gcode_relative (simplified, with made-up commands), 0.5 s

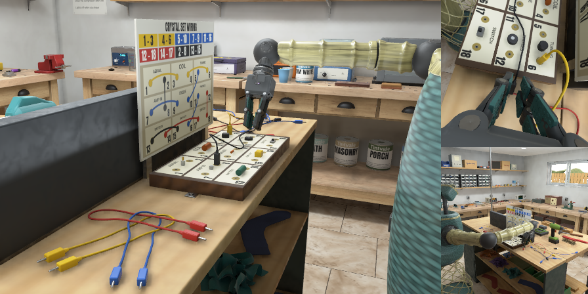R 730 -396 935, -9 44 -89, 98 19 -1, 18. Base. Camera 52 684 1219, 57 -77 -27, -80 -60 2

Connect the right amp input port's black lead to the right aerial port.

G91 G1 X-3.6 Y16.9 Z-15.3 A5.0 B0.7 C-0.8 S18.1
